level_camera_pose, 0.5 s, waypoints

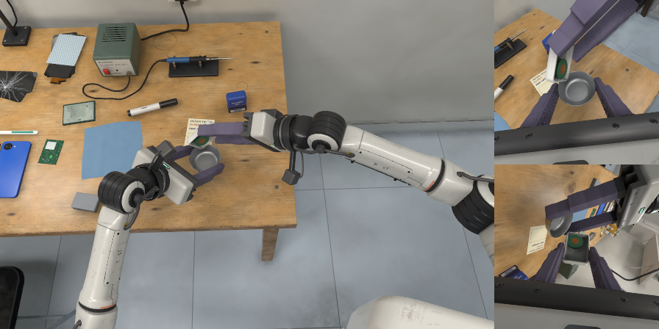R -84 745 425, -84 47 26, -52 -84 -17, 50. L -107 812 398, 45 68 58, 78 0 -62, 71. Camera 907, -1 90 43, 100 1 0
R479686356416547526448416483050 L473703350545568558578500438071

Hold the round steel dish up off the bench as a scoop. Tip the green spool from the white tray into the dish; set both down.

R479688353414539532450427454044 L473703350545568558578500438061
